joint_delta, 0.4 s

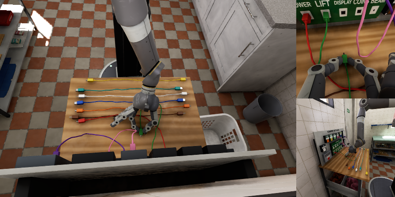R joints 17 78 19 110 38 -64 85, 630 -33 823, 65 -20 -73, -30 -95 0, 12, tips 0 -20 176, 30 123 158, 0 15 178, -30 123 158. Torso joints 966. Camera 862 -120 1565, -45 17 -88, 16 98 11

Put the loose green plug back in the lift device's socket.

R510504500500484503509488t500520491i500487510m500473486r500491507
